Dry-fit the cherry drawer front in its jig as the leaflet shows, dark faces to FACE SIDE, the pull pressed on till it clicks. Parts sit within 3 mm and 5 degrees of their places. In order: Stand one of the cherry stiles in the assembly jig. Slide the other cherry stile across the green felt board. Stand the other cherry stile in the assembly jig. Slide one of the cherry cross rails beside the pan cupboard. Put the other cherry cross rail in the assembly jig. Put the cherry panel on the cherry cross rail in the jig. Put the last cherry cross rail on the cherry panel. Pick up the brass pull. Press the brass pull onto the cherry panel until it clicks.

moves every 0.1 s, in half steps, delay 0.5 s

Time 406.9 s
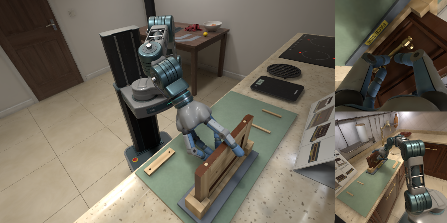C539 R523605332546576454554435447085t500484659i523500657m500588659r472500657e490545429

Rt500488497m500515493
Rt500482501m500520490
Rt500464508i502500501m500520489
Rt500463507m500519488
Rt500466502i501500500m500513491
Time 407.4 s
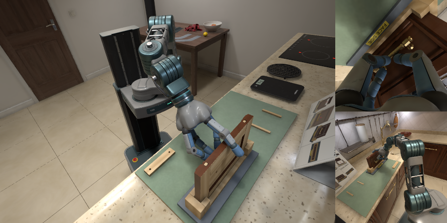C539 R523605332544577455555437446084t500486659i521500657m500589659r472500657e490545429

Rt500474497
Rt500476495m500503498
Rt500482495
Rt500489496
hold
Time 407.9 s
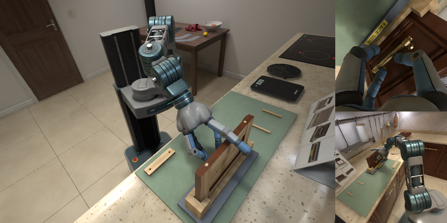C539 R523606331546576454554435447147t500447664i522500658m500614646r472500657e490545429

hold
hold
R496492503
R491482509
R484472514
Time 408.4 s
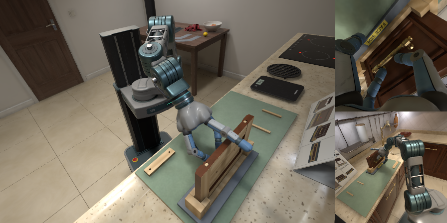C539 R523606331546576454554435447160t500417658i523500657m500619642r472500657e490545429

R480464519
R482468517
R487476512
R495488505
hold
hold
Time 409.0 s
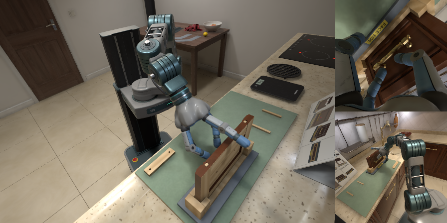C539 R522602333546576454554435447160t500417657i523500657m500619642r472500657e489544431

R493494507t500493500i537500507m500475515r461500506
R484486516t500490500i595500486r404500481
R472472528502500502500
R463462537
R457458542
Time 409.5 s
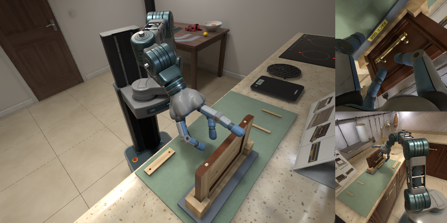C539 R519597336546576454554435447160t500417657i523500657m500619642r472500657e488542434

R457458542502500502500i513500490
R466468533
R477480521
hold
R496496503i501500499
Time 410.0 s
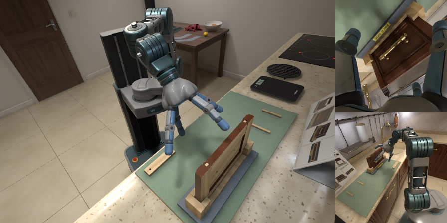C539 R513591342545577454555436447160t500407657i614500646m500594657r379500641e487540438

hold
hold
hold
hold
hold
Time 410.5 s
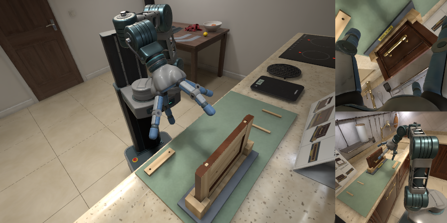C539 R506585349544577455555437446160t500407657i623500639m500594657r376500638e486537442

hold
hold
hold
hold
hold
